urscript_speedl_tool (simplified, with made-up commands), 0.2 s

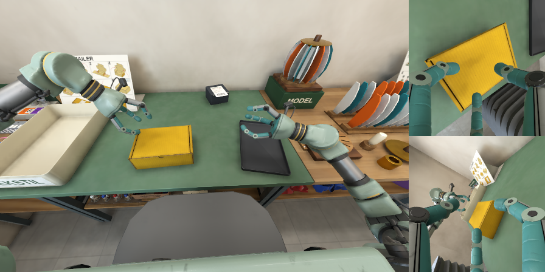R 161 329 390, -90 -1 43, 0 100 0, 62, tips 0 -39 147, 34 19 147, -33 19 147. L -240 342 385, 51 85 13, 83 -52 21, 62, tips 0 39 146, 34 -19 147, -34 -20 147. Base. Camera 1330, 0 74 67, 100 0 0

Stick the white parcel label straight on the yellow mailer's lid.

right: speedl(in_tool([0.000, 0.000, -0.001, 0.00, 0.00, 0.00]), a=5)
right: rq_move(144)
right: set_thumb([0.000, 0.000, 0.000])
right: set_index([0.000, 0.000, 0.000])
right: set_middle([0.000, 0.000, 0.000])
left: speedl(in_tool([0.000, 0.000, 0.000, 0.00, 0.00, 0.00]), a=5)
left: rq_move(144)
left: set_thumb([0.000, 0.000, 0.000])
left: set_index([0.000, 0.000, 0.000])
left: set_middle([0.000, 0.000, 0.000])
set_base([-0.034, -0.176, 0.00])
